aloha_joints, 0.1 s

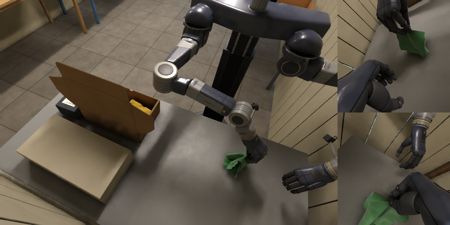R joints 0 87 -94 81 83 -48 7, 422 185 920, 0 0 -100, 25 97 0, 0, tips 14 44 124, 21 50 126, 2 49 126, -13 47 122, -27 49 109. L joints 81 88 -100 85 123 -61 -66, 452 364 902, 0 0 -100, -53 85 0, 40, tips 15 -19 124, 21 -74 126, 4 -74 126, -12 -75 122, -27 -77 109. Torso joints 549. Base. Camera 858 -24 1642, -55 -21 -81, -40 92 4
[1.408, 1.536, -1.741, 1.475, 2.147, -1.066, -1.151, 0.42, 0.015, -0.019, 0.124, 0.021, -0.074, 0.126, 0.004, -0.074, 0.126, -0.012, -0.075, 0.122, -0.027, -0.077, 0.109, -0.004, 1.512, -1.649, 1.411, 1.442, -0.840, 0.130, 0.00, 0.014, 0.044, 0.124, 0.021, 0.050, 0.126, 0.002, 0.049, 0.126, -0.013, 0.047, 0.122, -0.027, 0.049, 0.109, 0.549, 0.000, 0.000, 0.000]

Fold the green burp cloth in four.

[1.408, 1.539, -1.738, 1.476, 2.149, -1.068, -1.150, 0.41, 0.015, -0.019, 0.124, 0.021, -0.074, 0.126, 0.004, -0.074, 0.126, -0.012, -0.075, 0.122, -0.027, -0.077, 0.109, 0.020, 1.549, -1.642, 1.437, 1.477, -0.854, 0.129, 0.00, 0.020, 0.078, 0.105, 0.018, 0.029, 0.115, 0.005, 0.037, 0.119, -0.013, 0.047, 0.122, -0.028, 0.049, 0.109, 0.547, 0.000, 0.000, 0.000]
